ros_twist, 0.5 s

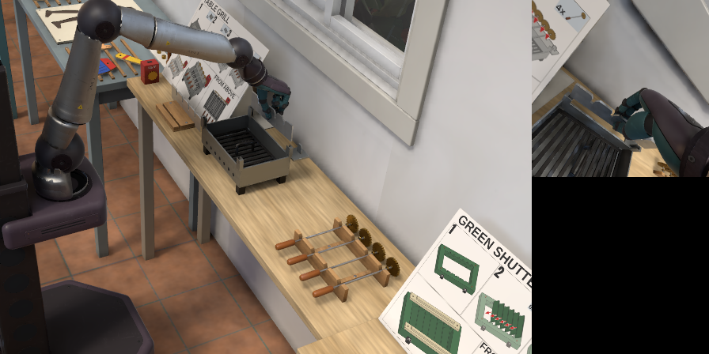R 618 -54 156, 3 -8 -100, 100 7 2, 0, tips 15 40 125, 24 54 125, 5 53 125, -10 43 56, -22 42 51. Base. Camera -275 -1458 1171, 43 68 -59, 87 -48 8

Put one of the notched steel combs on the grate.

twist: {linear: {x: -0.002, y: 0.002, z: -0.015}, angular: {x: 0.00, y: 0.00, z: 0.00}}
gripper: {position: 0.000}
thumb: {thumb_x: -0.002, thumb_y: 0.001, thumb_z: 0.000}
index: {index_x: 0.000, index_y: 0.000, index_z: 0.000}
middle: {middle_x: 0.000, middle_y: 0.000, middle_z: 0.000}
ring: {ring_x: 0.000, ring_y: 0.000, ring_z: 0.000}
little: {little_x: 0.000, little_y: 0.000, little_z: 0.000}
cmd_vel: {linear: {x: 0.000, y: 0.000}, angular: {z: 0.000}}
